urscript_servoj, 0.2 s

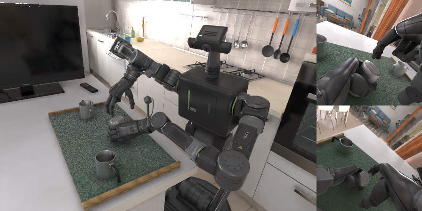R joints 144 54 -108 129 -91 84 -96, 415 -197 135, -5 3 -100, 98 -18 -5, 85, tips 15 -3 124, 23 96 125, 6 97 125, -10 40 66, -21 39 60. L joints 84 15 -84 111 -151 45 -54, 437 -207 56, -15 -87 -47, -99 16 2, 27, tips 23 -28 122, 20 -72 124, 4 -68 124, -13 -73 121, -28 -88 110. Torso joints 195. Base. Camera 895 447 561, -66 -60 -45, -69 72 6
servoj([2.5080, 0.9438, -1.8776, 2.2547, -1.5931, 1.4685, -1.6808]) # right
rq_move(30) # right
set_thumb([0.015, -0.003, 0.124]) # right
set_index([0.023, 0.096, 0.125]) # right
set_middle([0.006, 0.097, 0.125]) # right
set_ring([-0.010, 0.040, 0.066]) # right
set_little([-0.021, 0.039, 0.060]) # right
servoj([1.4620, 0.2625, -1.4623, 1.9307, -2.6299, 0.7918, -0.9368]) # left
rq_move(183) # left
set_thumb([0.023, -0.028, 0.122]) # left
set_index([0.020, -0.072, 0.124]) # left
set_middle([0.004, -0.068, 0.124]) # left
set_ring([-0.013, -0.073, 0.121]) # left
set_little([-0.028, -0.088, 0.110]) # left
set_torso([0.195])
set_base([0.000, 0.000, 0.0000])

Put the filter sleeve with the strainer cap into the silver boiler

servoj([2.4772, 0.9898, -1.8701, 2.1873, -1.5641, 1.4300, -1.6766]) # right
rq_move(66) # right
set_thumb([0.015, 0.007, 0.125]) # right
set_index([0.023, 0.091, 0.126]) # right
set_middle([0.006, 0.092, 0.126]) # right
set_ring([-0.010, 0.040, 0.065]) # right
set_little([-0.021, 0.039, 0.059]) # right
servoj([1.4634, 0.2617, -1.4627, 1.9298, -2.6285, 0.7925, -0.9375]) # left
rq_move(223) # left
set_thumb([0.024, -0.055, 0.112]) # left
set_index([0.020, -0.055, 0.121]) # left
set_middle([0.004, -0.067, 0.124]) # left
set_ring([-0.013, -0.071, 0.121]) # left
set_base([0.000, 0.000, -0.0001])
